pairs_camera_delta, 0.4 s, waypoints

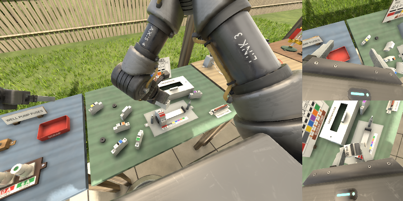R 52 -18 554, 38 13 92, 80 45 -40, 44. L -482 -13 472, 9 2 100, 99 10 -9, 110. Base. Head -20 49. Camera 1453, 0 -66 -75

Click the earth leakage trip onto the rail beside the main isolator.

R: position x=+47 y=+37 z=+41 rotation rx=-0.1 ry=+17.4 rz=+19.9 grip=-10 | L: position x=+0 y=+0 z=+0
